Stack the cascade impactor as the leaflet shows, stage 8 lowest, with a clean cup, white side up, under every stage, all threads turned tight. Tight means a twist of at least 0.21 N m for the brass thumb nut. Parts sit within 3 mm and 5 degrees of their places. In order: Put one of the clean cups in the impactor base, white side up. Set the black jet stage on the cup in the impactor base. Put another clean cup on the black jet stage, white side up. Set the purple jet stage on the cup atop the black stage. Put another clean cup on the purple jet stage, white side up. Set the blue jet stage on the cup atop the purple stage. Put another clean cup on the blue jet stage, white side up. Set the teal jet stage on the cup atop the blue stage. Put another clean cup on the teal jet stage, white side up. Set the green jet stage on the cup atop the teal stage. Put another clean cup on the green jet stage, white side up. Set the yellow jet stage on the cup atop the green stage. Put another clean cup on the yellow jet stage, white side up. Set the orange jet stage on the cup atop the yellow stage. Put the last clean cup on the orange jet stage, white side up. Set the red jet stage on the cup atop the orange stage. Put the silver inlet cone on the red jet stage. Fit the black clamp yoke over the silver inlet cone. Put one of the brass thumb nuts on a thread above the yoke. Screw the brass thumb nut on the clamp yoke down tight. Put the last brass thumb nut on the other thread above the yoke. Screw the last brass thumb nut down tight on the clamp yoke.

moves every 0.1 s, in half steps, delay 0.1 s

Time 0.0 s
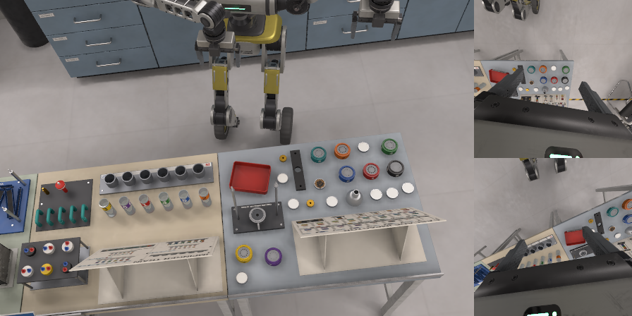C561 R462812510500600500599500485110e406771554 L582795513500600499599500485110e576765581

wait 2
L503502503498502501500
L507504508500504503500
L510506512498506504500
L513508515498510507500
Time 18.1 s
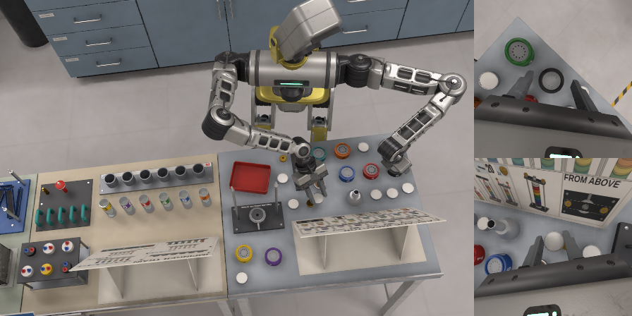C561 R534893422529582450413501451039e453812455 L612894454534591524557500418074e647834488

R385490504501526502500e415486530
R386490506501532502500e424488534
R385494507501536502500e428490536
R386498506500536500500e429496537
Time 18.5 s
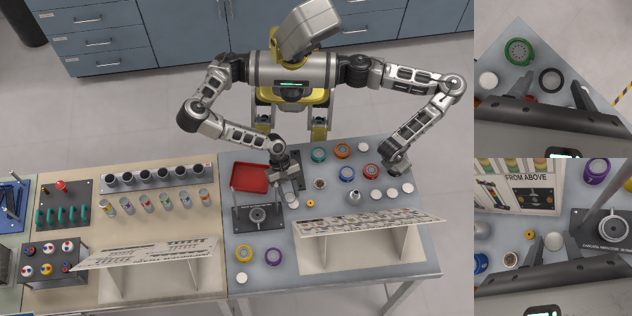C561 R509891423518582446405501469039e435810462 L613894454534591524557500418074e647834488

R398504504500530500500e435502538
R413506503500524503500e449502533
R436506502500516503500
R459504501500510500500e469516519
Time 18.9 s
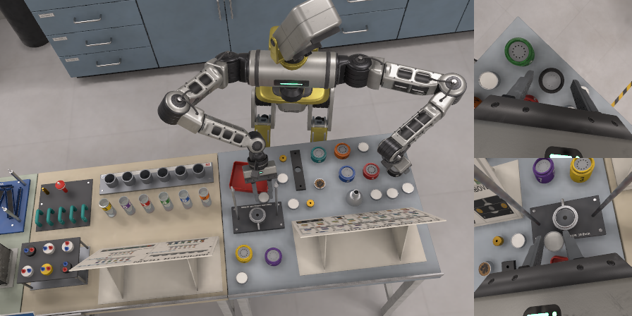C561 R488892423507582443401500489039e423810469 L612894454534591524557500418074e647834488

R479504500e478516511
hold
hold
hold
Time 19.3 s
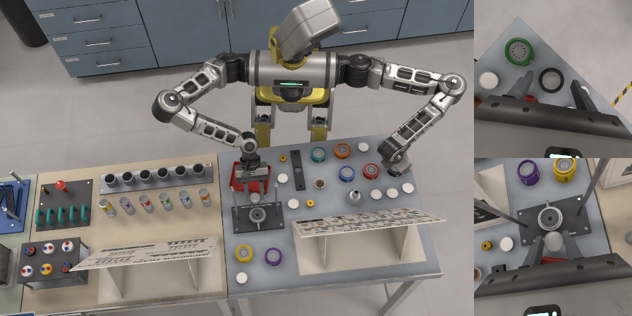C561 R484892423505582443400501492039e420812471 L612894454534591524557500418074e647834488

R503500485 L500504500
R504500468500502503500 L500510500502500499500
R503500455 L500516500
R504500449 L500520500
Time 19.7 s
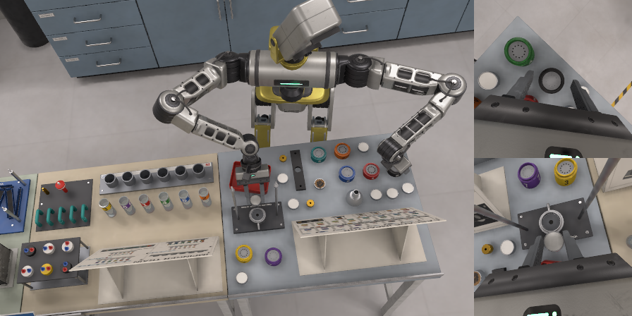C561 R485892419504582443400499493039e423813469 L612896454535590524557500418074e647834488

R503502455499500498500e514502488 L500522500
R504506465e512502490 L500522500
R502510480 L500520500
R501514492 L500518500
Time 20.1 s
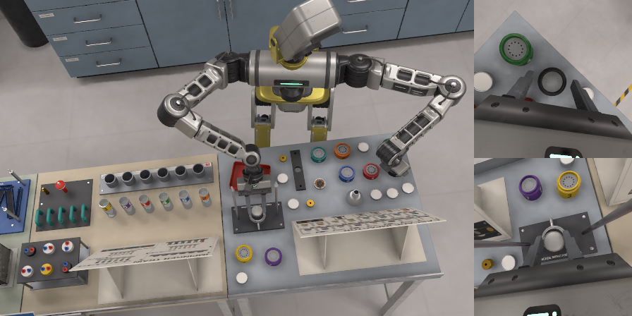C561 R486893410504582443400500493039e426814466 L612900454535590525557500418074e646835487

R500512497 L500512500
R500510500500500500513 L500508500500500500460
L500504500500500500460
L500502500500500500460
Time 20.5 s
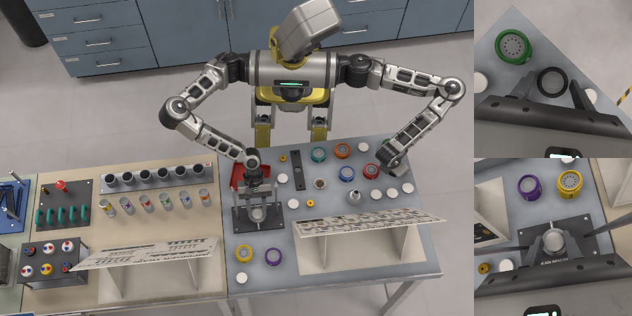C561 R486896410504582443400500493052e426815466 L613903454535590524557500418057e646835486

L500502500500500500490
L500500500500500500490
R500490503 L497490500500502500490
R500476506500498500500 L493478501500504500500
R499460511 L479464500500512500500
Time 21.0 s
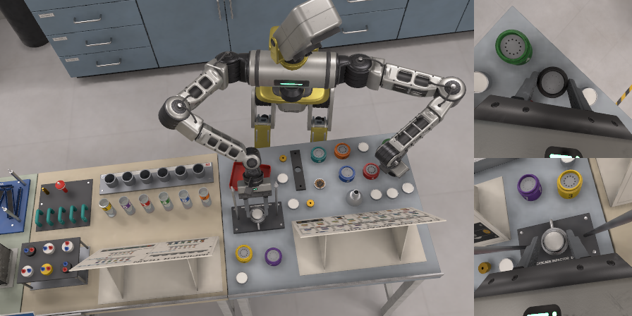C561 R486893410504582443400500492052e425814467 L612900454535590524556500417057e646835486

R500448518500498500500e490464522 L463454497500522500500
R501432526500496500500e488454532 L442454494500532500500
R500420531498492501522e480452541 L427458494500540500500e467474436
R499412535498490501500e476456549 L420464492500544500500e456470427
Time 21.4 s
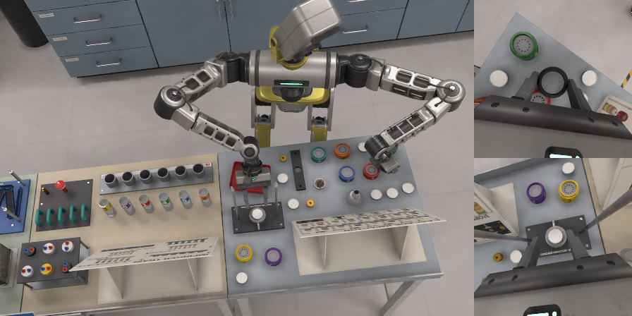C561 R486879415506581442401500489057e422805473 L600891453540590515536500407057e642831477

R499410538499490498500e475458553 L417470492500544500500e447470426
R501406538499490498500 L416476491500544500500e436462426
R500402537500488500500 L411478489501544502500e423446429
R499398535498484501500 L407480487501544502500e414444434
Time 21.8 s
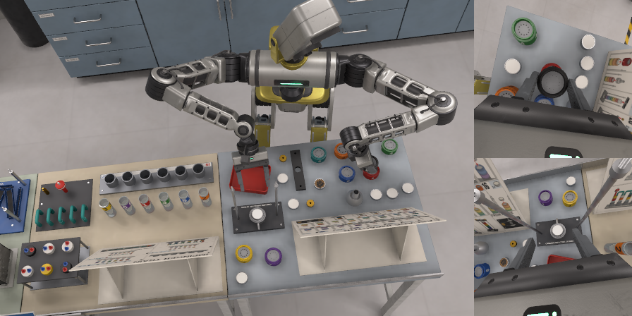C561 R486859424511581442402500481074e416797485 L582886451543590501503500400057e628823461

R498394531497482500500 L405480484500544500500e411458439
R498390523499478498500 L401482483500544500500e405472445
R498390510499474498500 L395486479501544502500e403482451
R495394485496466498500 L393492476501544502500e404488459
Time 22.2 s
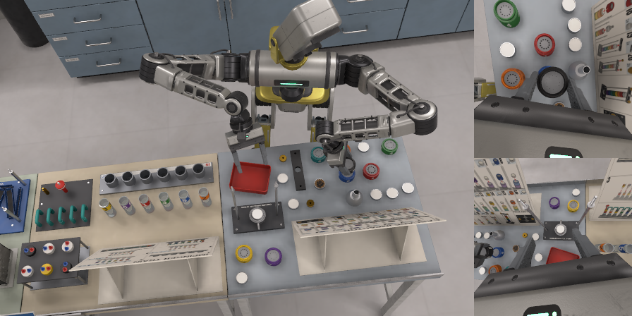C561 R485836429521580443406500465074e411794496 L561882447541590488471501404057e608815449

R493402458495460497500 L393498473500544503500e406494467
R493424430495458497500 L394502472498544501500
R493450409495456497500 L400506473500544500500
R494476395495458497500 L403510473501544502500
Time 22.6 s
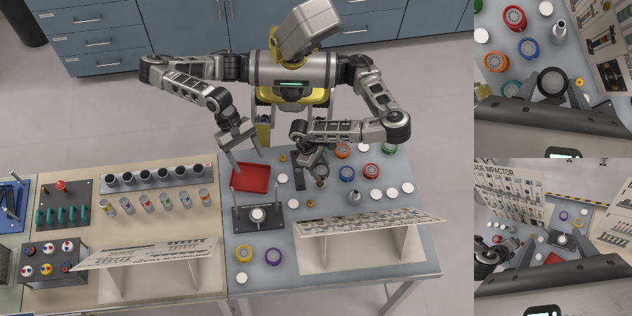C561 R484819416540577450421500438074e412797491 L538882441536590476441501419057e588815442

R494496389495462497500 L404512474500544503500
R496514390493466495500 L405512476498544501500
R498528393493470495500 L407512474498544501500e436506499
R502550404493476495500 L407514474500544503500e442508503
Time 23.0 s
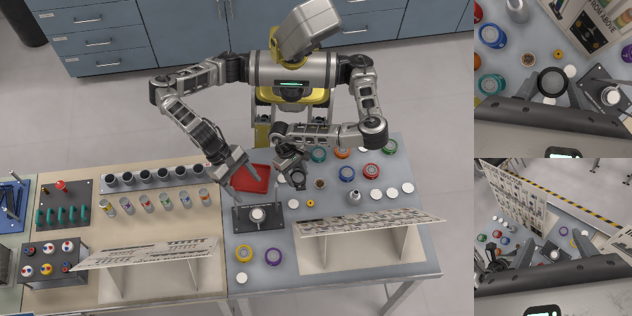C561 R483820392554574460440501420074e421804474 L518884435525590466418501442057e573817441

R508570414493480492500 L408516473500544503500e443512504
R514588433493486492500 L408518473500546500500e447524503
R516598452493490492500 L407518472500544500500e449528505
R521602469493492492500 L415516475498540501500e457528505
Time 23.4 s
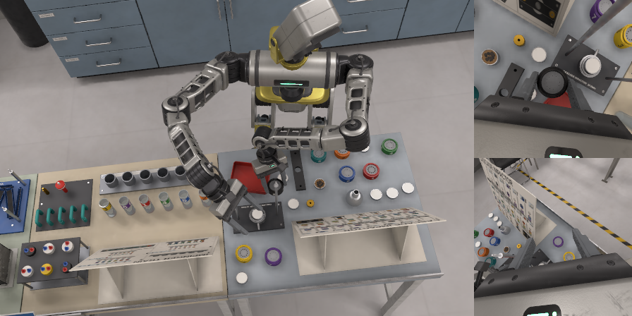C561 R486838378563569464450501413074e428816464 L498888430513591460404501472057e560822442

R523604478495494494500 L428512477498534501500e461522507
R524604485495496494500 L445510482500524503500e471514506
R526604491495496494500 L463508487500516503500
R525602495496496493500 L482504492
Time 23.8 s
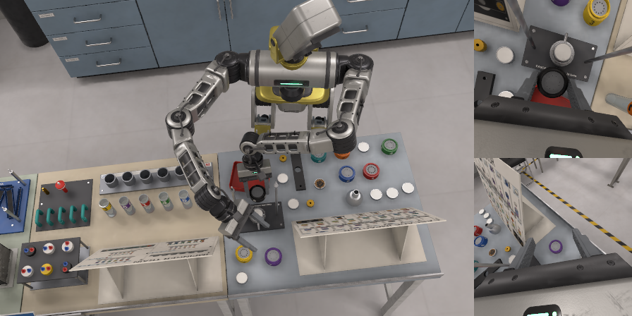C561 R491860374568564464454500411074e428829461 L485891426504591458400500491057e553825443

R525598495496498493500
R523596496496498493500 L502498499500500500500
R524594500498498494500
R520584502496498495500
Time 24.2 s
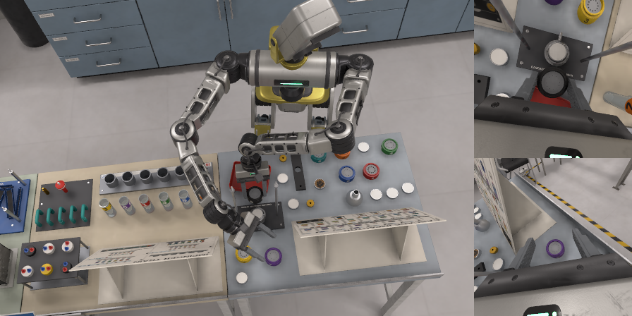C561 R496881374572560465456500410074e431842460 L484891426503591458400500492057e553825443

R517570501496498495500
R511550501
R508534501
R506516500
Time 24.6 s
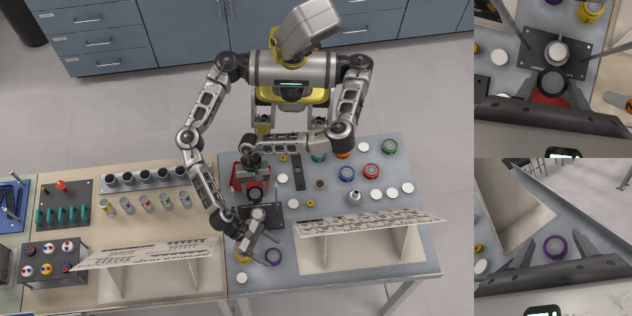C561 R499893374573558464456500410074e433850460 L485891426504591458400500492057e553825443

hold
hold
L501500483
L501500465
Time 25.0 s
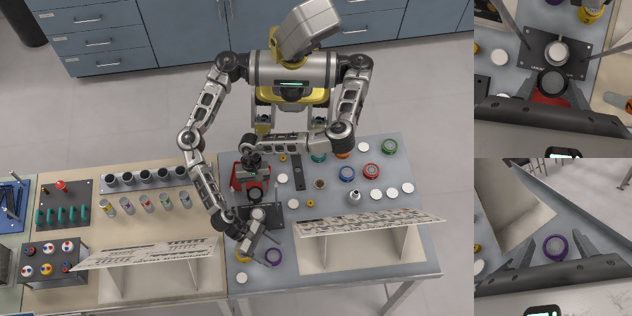C561 R499893374573558464456500410074e433850460 L485891425504591458400500492057e553825443

L503500448498500501500
L503500442
L504500449497500500500
L503500461
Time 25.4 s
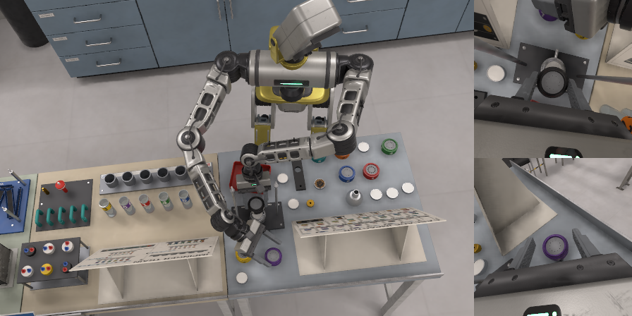C561 R499893374573558464456500410074e433850460 L486891413504590457400500492057e554827443

L500506476
L500514487
L500516494
L500516500
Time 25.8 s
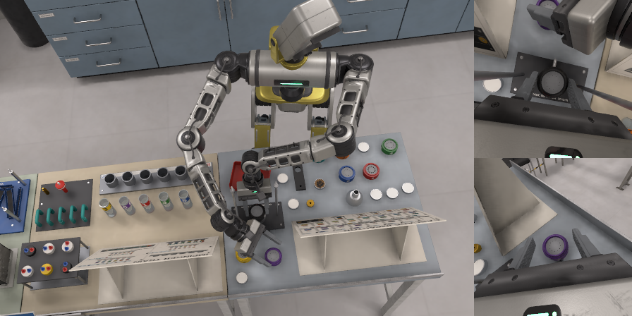C561 R499893374573558464456500410074e433850460 L486893410504590457400500492057e554829443

L501514502
L500510500500500500513
L500504500
hold
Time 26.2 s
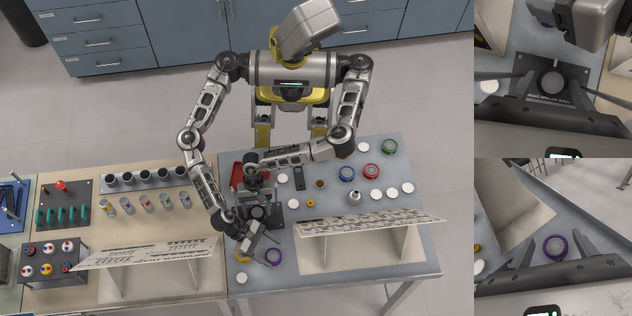C561 R499893374573558464456500410074e433850460 L486895410504590457400500492070e554830443

hold
L500498500
L500488503
L499476508500496500500
L501464526500484500500e494476505
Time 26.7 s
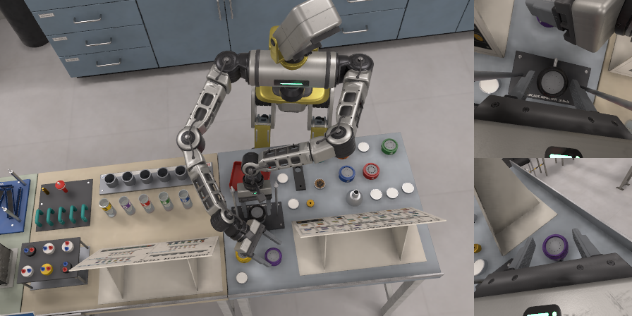C561 R499893374573558464456500410074e433850460 L486894410504590457400500492070e554829443

L502460546500472500500e482468510
L510462570499454498500
L520470588499438498486
L531480592499432498500
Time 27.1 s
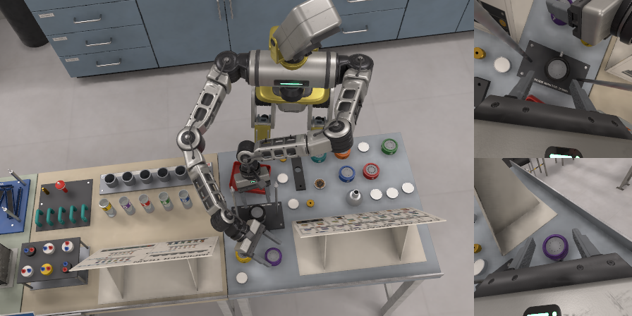C561 R499893374573558464456500410074e433850460 L487886422515590459406500466070e549823445

L543486587499430498500
L559490581499430498500e503480503
L574492577499430498500e517462501
L588494569500428497500e533454498
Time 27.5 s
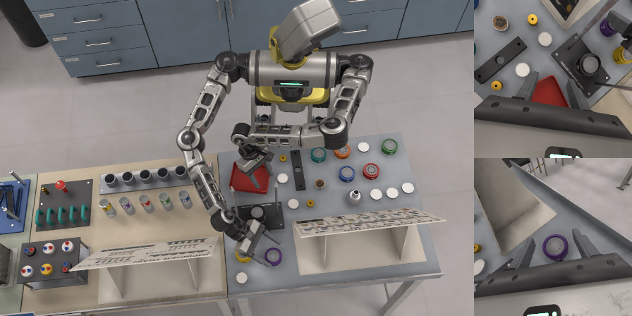C561 R499893374573558464456500410074e433850460 L497883440533589470435499424056e550819446

L597496564500428497500e547462494
Re500494500 L605498558500430494500e560458493
L608500552500432494500e570464493
L608502549502434496500e586478490
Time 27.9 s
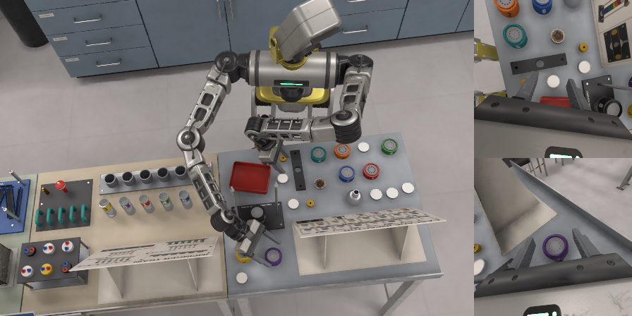C561 R499893374573558464456500410074e433849460 L518882454546588490480499402056e562810445

L610504548502436496500e594490490
L610506548503436495500e600494496
L608508547503434495500
L607512545505434493500
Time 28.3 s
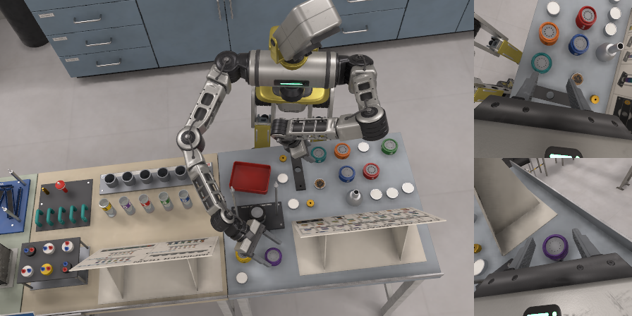C561 R499893374573558464456500410074e433850460 L541883464548587513527499404056e583808444

L606514544506432492500e626522518
L602518542506432492500e634530530
L596522539508432491500e634532546
L587526534511430491500e627534559
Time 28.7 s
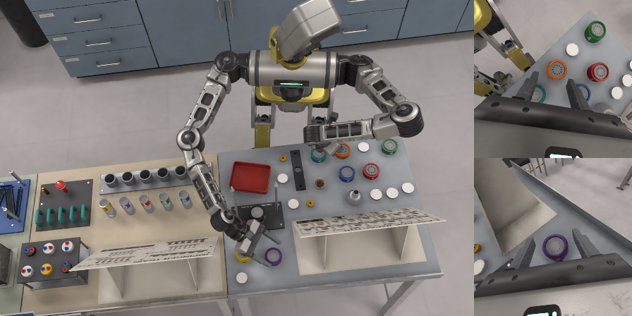C561 R499893374573558464456500410074e433850460 L563886473539584538570500428056e611814451

L577526526512430492500e621540573
L569528519513432494500e614558584
L560532512515436495500e600570588
L546530505515442495500e573562579
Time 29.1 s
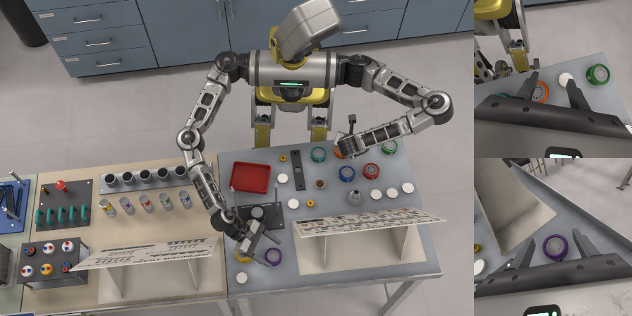C561 R499893374573558464456500410074e433849460 L579892479517577561596501472056e636825469

L534526500513452497500
L521520497509464498500
L513514497507476499500
L507508499504488499500
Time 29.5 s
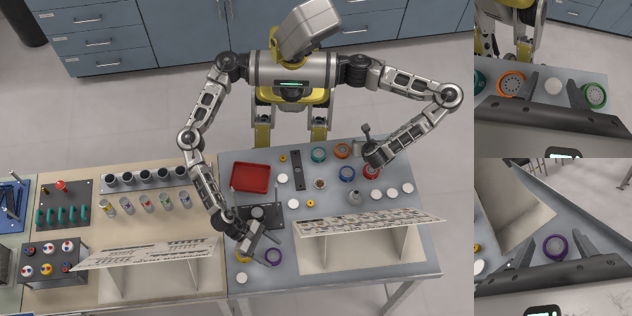C561 R499893374573558464456500410074e433850460 L585897479496572570600500505056e643832479

hold
hold
hold
L499504498
L500510500
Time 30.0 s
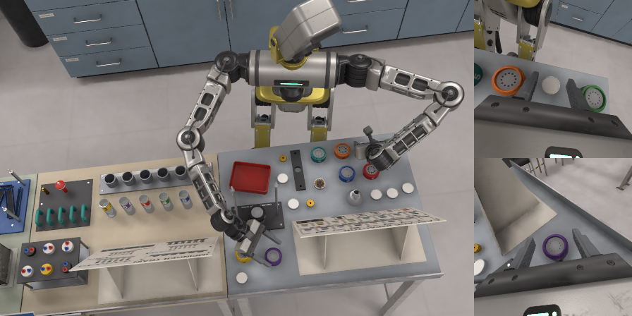C561 R499893374573558464456500410074e433850460 L586898479495571570600500508056e643832479

L500516500
L500520500
L500518500
L500512500498500501460e501512502
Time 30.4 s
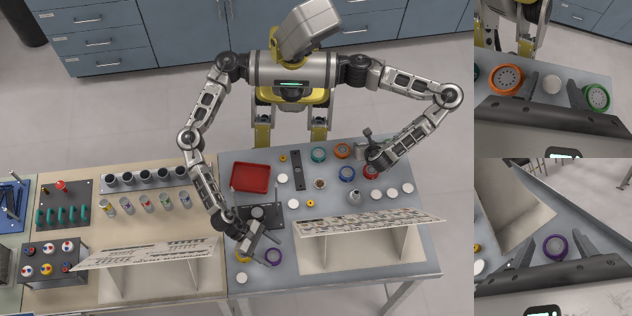C561 R499893374573558464456500410074e433850460 L586902479495571571600500508056e642833478

L500506500498500501460e504514505
L500500500500500500460e498506501
hold
hold
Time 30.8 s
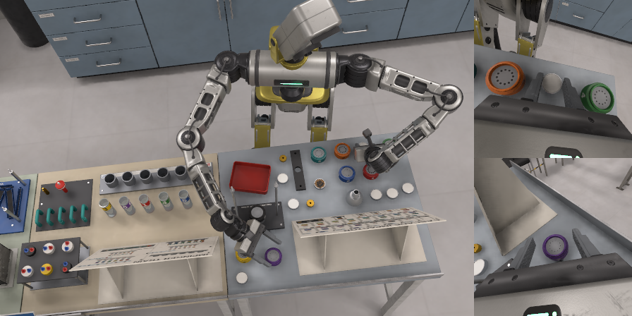C561 R499893374573558464456500410074e433850460 L586903479495571570600500508039e643834479

L500490500500502500500
L496476498500506500500
L486462493500518500500
L477456488500534500500
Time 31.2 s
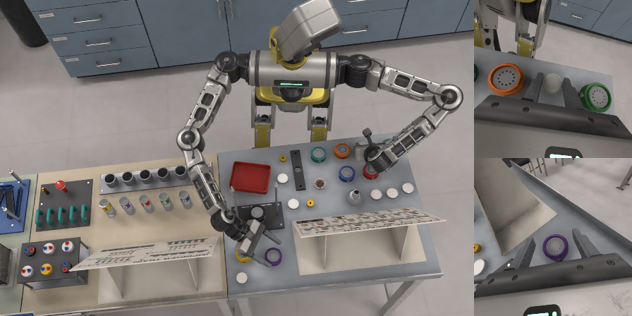C561 R499893374573558464456500410074e433850460 L585899478497571570600500504039e641833477

L466458482500550500500
L459466480500560500500
L456474477500564500500
L456480477500564500500e405476420
